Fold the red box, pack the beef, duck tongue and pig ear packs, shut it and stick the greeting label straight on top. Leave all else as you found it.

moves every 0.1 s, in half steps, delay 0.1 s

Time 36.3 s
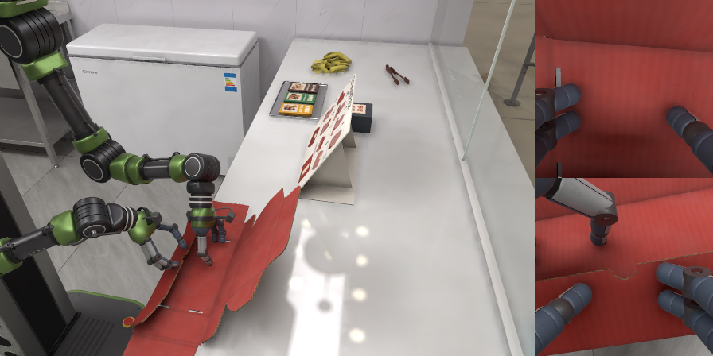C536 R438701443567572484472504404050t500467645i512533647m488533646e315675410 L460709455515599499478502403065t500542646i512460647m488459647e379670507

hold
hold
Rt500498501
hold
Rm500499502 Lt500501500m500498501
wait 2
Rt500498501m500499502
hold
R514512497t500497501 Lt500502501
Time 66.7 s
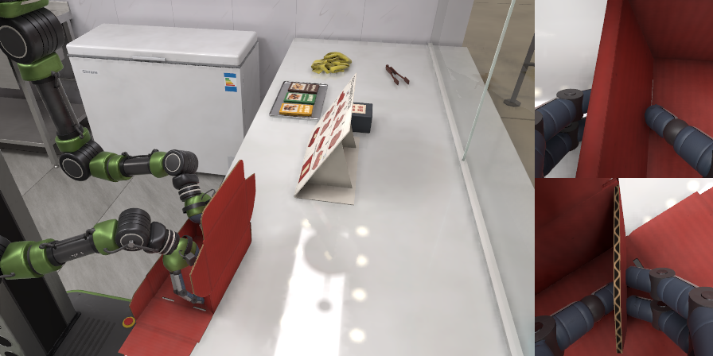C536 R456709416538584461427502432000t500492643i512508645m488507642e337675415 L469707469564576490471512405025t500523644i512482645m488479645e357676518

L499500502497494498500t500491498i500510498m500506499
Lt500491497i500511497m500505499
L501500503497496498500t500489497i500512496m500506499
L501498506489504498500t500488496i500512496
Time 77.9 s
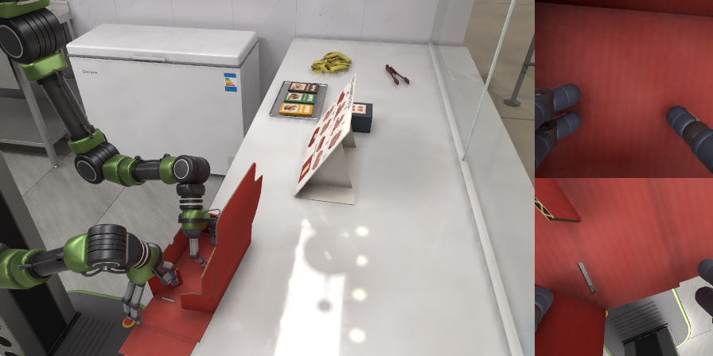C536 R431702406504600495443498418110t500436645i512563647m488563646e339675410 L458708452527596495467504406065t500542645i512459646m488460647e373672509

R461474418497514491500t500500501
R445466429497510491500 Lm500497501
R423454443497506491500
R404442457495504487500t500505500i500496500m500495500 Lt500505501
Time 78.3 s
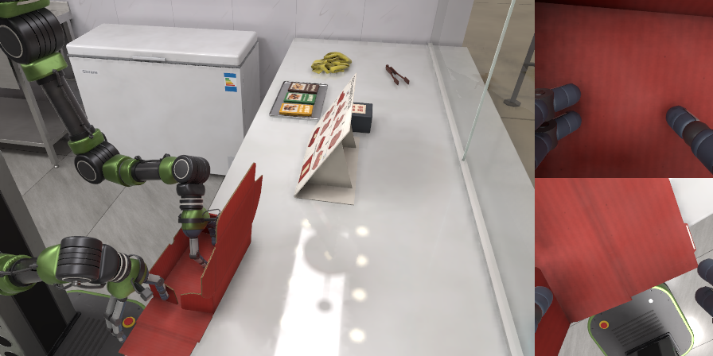C536 R423697394510599493437501422111t500435646i512563647m488563646e332676410 L458708452527596495467504406065t500541645i512459646m488460647e373672509

R396440468498504482500t500511500i500488500m500488500
R398452472503504478500t500511500i500488500m500488500
R415488476517506471500t500511500i500488500m500488500 Lm500497501
R435524478532506464500t500511500i500488500m500488500
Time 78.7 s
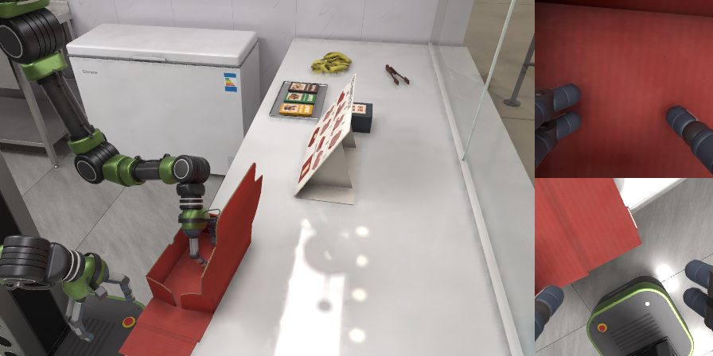C536 R408689389521598495436510423087t500447646i512551647m488551646e318676416 L458708452527596494467504406065t500541646i512459646m488460647e373672509

R451554479542508459500t500511500i500488500m500488500
R462570481544508457500t500511500i500495500m500495500 Lm500496501
R473590486537508467500t500505500i500495500m500495500 L499522502t500506501
R482604490527506482500t500500499i500499500m500499500
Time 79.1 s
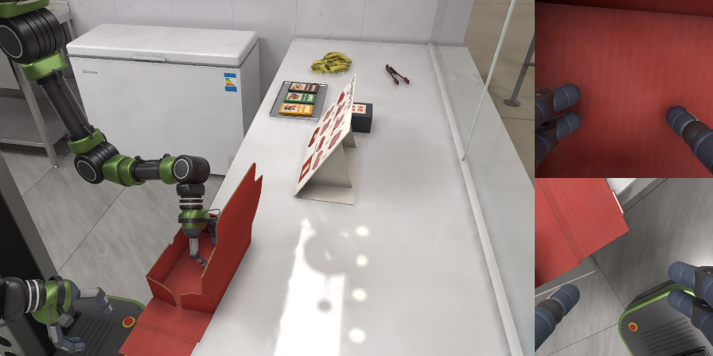C536 R401699386542590515439540431065t500459646i512542647m488541646e311674428 L458708452527596494467504406065t500541646i512459646m488460647e373672509

R492600494515504496500t500504500i500495500m500495500
R497584498t500502500i500497500m500498500
R500554500502502504500t500506500i500496500m500496500
Rt500500499i500499500m500500501
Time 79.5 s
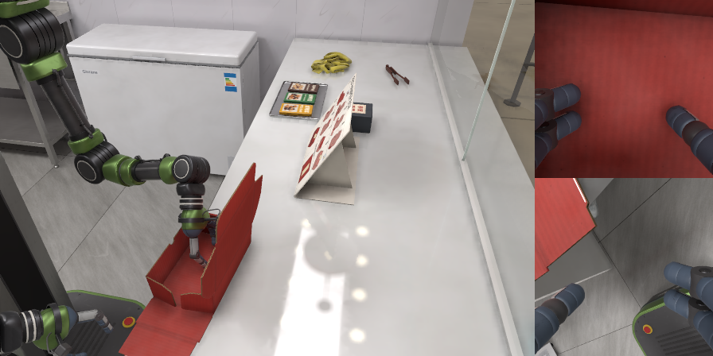C536 R400713386544587521439546435059t500462646i512538647m488538646e311674430 L458708452527596494467504406065t500541646i512459646m488460647e373672509

Rt500499500m500501500 Lm500495500
Ri500501500m500501500 Lt500507500
R500502500
Lm500495501
R500504500
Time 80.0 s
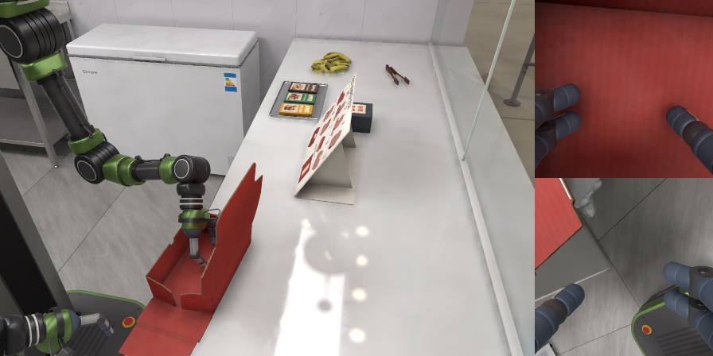C536 R400714386543588521438546436060t500460645i512538647m488538647e311674430 L458709452527596494467504406065t500542645i512459646m488460646e373672509

R501518498499500497500 Lm500494501
R503536499499500494500
R507558497495500489500
R515570496494500484500
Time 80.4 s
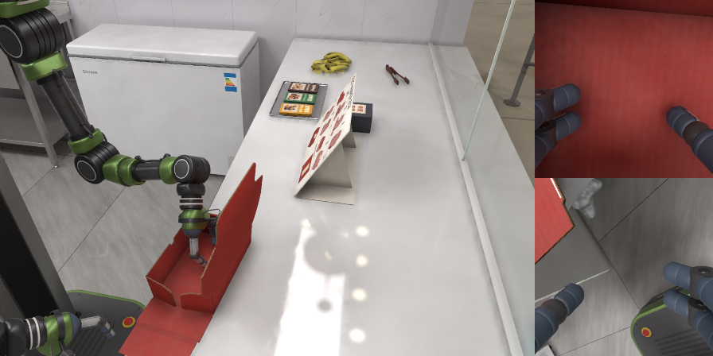C536 R400719386546587520440547435061t500460645i512538647m488538647e311673430 L458709452527596494467504406065t500542645i512459646m488460646e373672509

R527566492491500477500
R538552490489500473500
R547540488487500469500 Lm500493501
R549532488488500468500 Lt500507501
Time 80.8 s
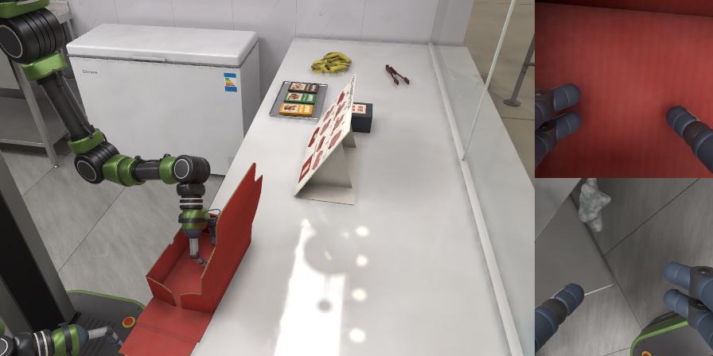C536 R406727384557581516446551433061t500460646i512538647m488538647e311674429 L458709452527596494467504406065t500542645i512459646m488460646e373672509

R549528488488500468500 Lm500493502
R546518485489500471500
R531488482493498478500
R515456481499498487500
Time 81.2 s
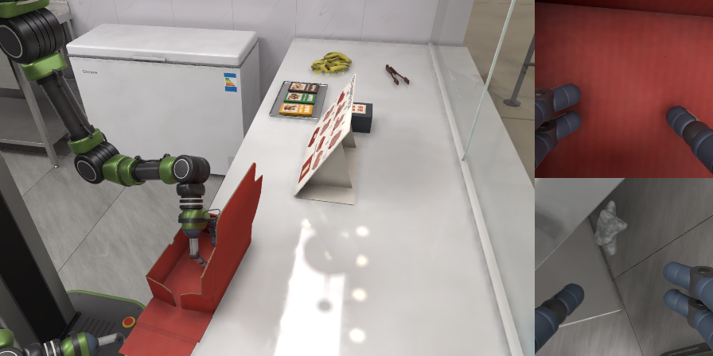C536 R413730382569571512455555430061t500460646i512538647m488538647e314675425 L458708452527596495467504406065t500542646i512459646m488460647e373672509

R503432481504496493500 Lt500508500m500492501
R501420484508494498500
R503414492513490502500
R509412501518486502500
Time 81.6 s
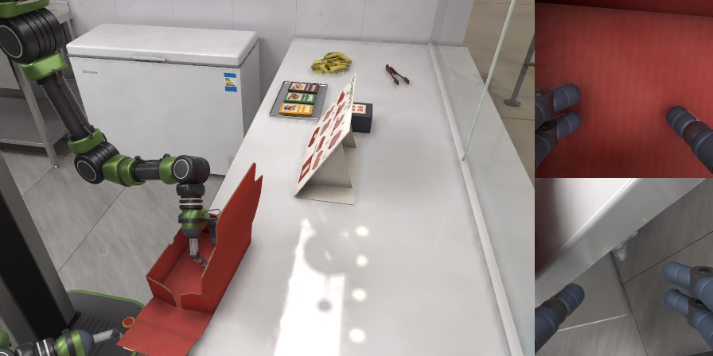C536 R414719380570569516459559430060t500461646i512538647m488538647e315675425 L458708452527596495467504406065t500542645i512459646m488460647e373672509

R516412508523484506500
R524414514524484507500
R539414521523486509500
R551420528522486510500 Lt500508501
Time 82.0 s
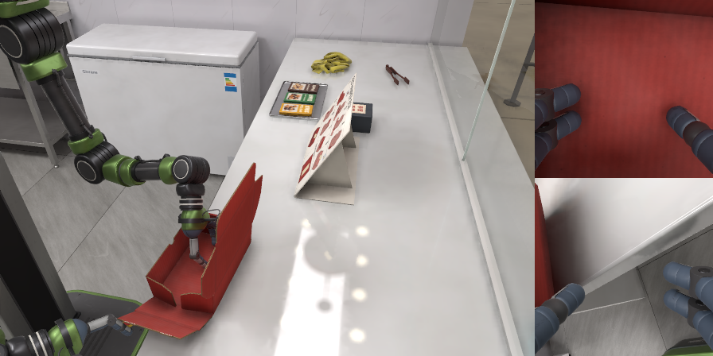C536 R417705382567568530463565434060t500461646i512538647m488538647e319676420 L458708452527596495467504406065t500542645i512459646m488460647e373672509

R571434524519486508500 Lm500491500
R585448517517486504500 Lt500509501
R597460510514488500500
R601466508514486497500
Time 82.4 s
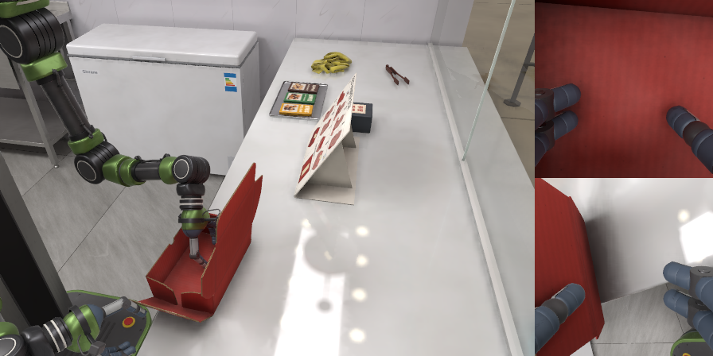C536 R428696385562567541465570438060t500461646i512538647m488538647e326676411 L459708452527596494467504406067t500542646i512459646m488456647e373672509

R600468517511484495500 Lm500495500
R594468530510482492500 Lm500496500
R587470547508480488500
R582472558505478486500 Lm500497500
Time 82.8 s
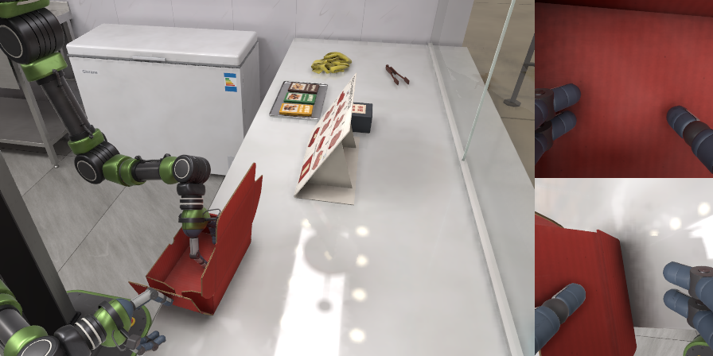C536 R443691389559562551473575439060t500461645i512538647m488538647e338674403 L459709452527596494467503406067t500542646i512459646m488456646e373672509

R568476556503480488500 Lm500498501
R553480546502484489500
R533486530 Lm500499501
R519492515 Lm500499501
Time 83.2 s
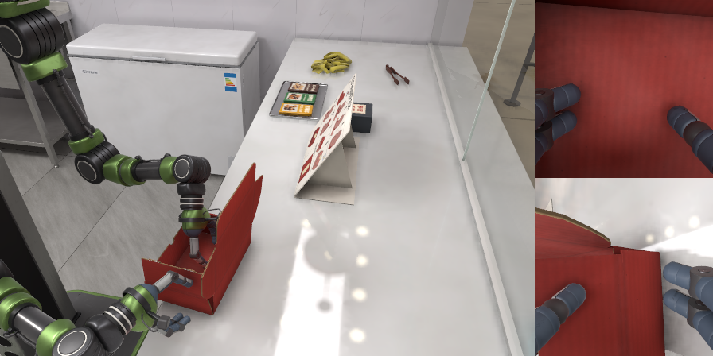C536 R453687397558558558484577439060t500462645i512538647m488538647e345673400 L459708452527596494467503406067t500542646i512459646m488456646e373672509

Lm500500501
R503500502t500498500 Lt500508500
Lm500501501
hold
Lm500501501
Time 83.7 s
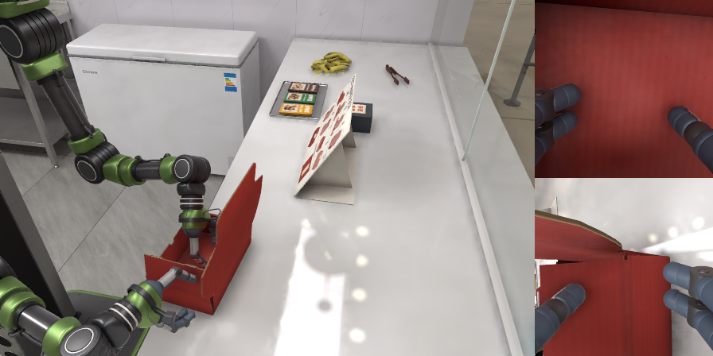C536 R454687398558557558485577439060t500461645i512538647m488538647e346673400 L459709453527596494467504406068t500543645i512459646m488457647e373672509

hold
Lt500507500m500502501
R503502499 Lt500506501
hold
Lm500503501
hold
Lm500504501
R500500500 Lt500506501
Lm500504501
R504502505497498498500 Lm500505500
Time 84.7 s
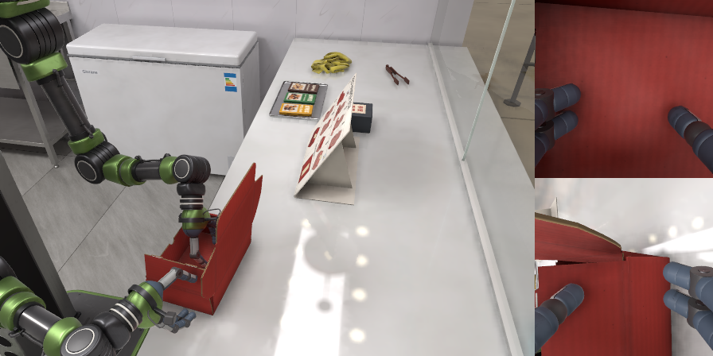C536 R454687398558557558485578439061t500460645i512538647m488538647e346672400 L459708453527596494467504406068t500543646i512459646m488457647e373672509

R507502514493496493500t500500501 Lt500505500
R515506527487492487500
R524508543482490480500t500501500 Lm500506500
R527514550474498482500t500495500i500505500m500505500
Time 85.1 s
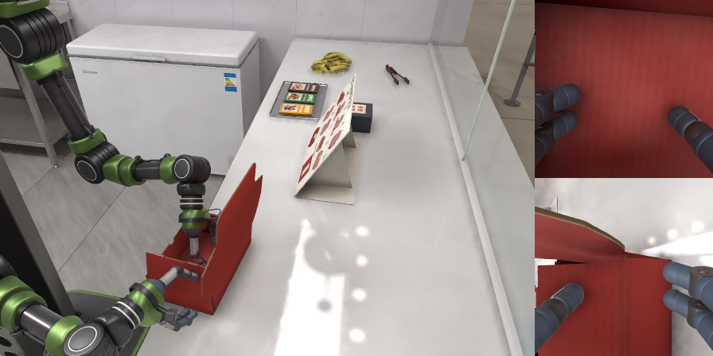C536 R455687400559557557490576435061t500460646i512538647m488538647e346672400 L459709453527596494467504406068t500543645i512459646m488457646e373672509

R520518552465514488500t500494499 Lt500504501
R510522550460534495500t500493500m500504500 Lm500507500
R501524549457550502500t500494500
R498526542451550505500t500503500i500498500m500498500 Lt500504501
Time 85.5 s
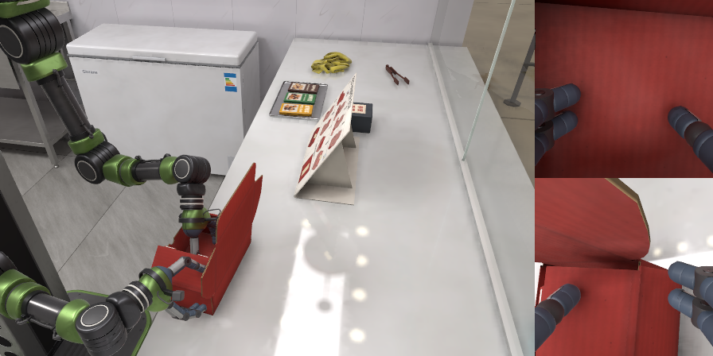C536 R458690408566562541488563423070t500456645i512542647m488542647e339675407 L459709453527596494467504406068t500543645i512459646m488457646e373672509

R499530533441538508500t500511499i500493499m500493499 Lm500508500
R503532524436522512500t500520498i500487499m500487499 Lm500508501
R504534515437510515500t500528494i500480497m500480497 Lt500503501m500508501
R504534508443504517500t500531491i500476495m500476495
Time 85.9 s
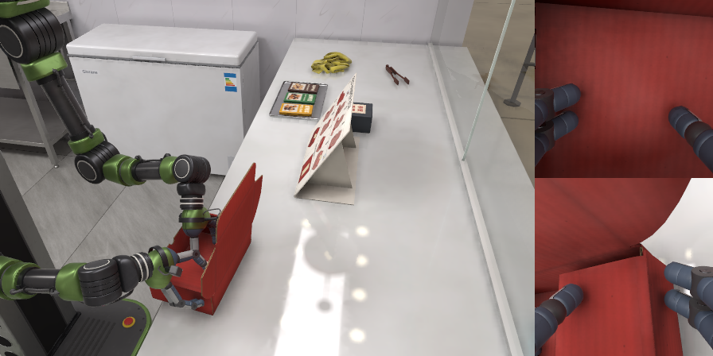C536 R458695412568573507470536412051t500466645i512534646m488535646e332676411 L459708453527596494467504406068t500544645i512459646m488458646e373672509

R503532502450502517500t500517495i500487497m500484497 Lt500502501m500509500
R502534504457500517500t500515496i500482496m500478495
R502536504463500516500i500482495m500480495
R502536504469500513500t500510498i500481495m500479495 Lm500508500
